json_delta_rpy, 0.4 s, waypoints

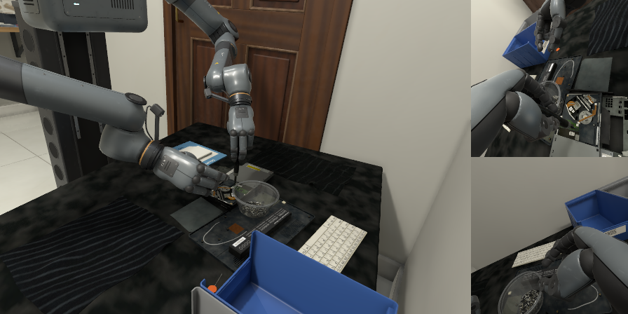R 541 -29 638, 30 81 -50, 94 -34 1, 8, tips 16 29 123, 25 64 125, 6 44 75, -13 40 67. L 483 125 619, 6 2 -100, -69 72 -3, 7, tips 16 -34 123, 24 -57 124, 6 -59 124, -14 -43 56. Base. Camera 883 -468 960, -50 74 -44, 81 59 7

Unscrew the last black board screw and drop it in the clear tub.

{"right": {"position": {"x": 0.4, "y": 0.2, "z": -0.4}, "rotation": {"roll": 0.0, "pitch": 0.0, "yaw": 0.1}, "thumb": {"thumb_x": 0.1, "thumb_y": -0.1, "thumb_z": 0.5}, "index": {"index_x": 0.0, "index_y": -0.7, "index_z": 0.0}, "middle": {"middle_x": 0.0, "middle_y": 0.0, "middle_z": 0.1}, "ring": {"ring_x": -0.1, "ring_y": 0.0, "ring_z": 0.1}}, "left": {"position": {"x": 0.5, "y": -1.7, "z": -2.1}, "rotation": {"roll": 0.4, "pitch": -0.4, "yaw": 35.8}, "grip": 0.00, "thumb": {"thumb_x": 5.5, "thumb_y": -35.0, "thumb_z": -17.0}, "index": {"index_x": -1.0, "index_y": 18.5, "index_z": -8.3}, "middle": {"middle_x": 0.0, "middle_y": 18.5, "middle_z": -10.1}, "ring": {"ring_x": 0.1, "ring_y": 0.1, "ring_z": 0.2}}, "base": {"forward": 0.0, "left": 0.1, "turn_left": 0.0}}
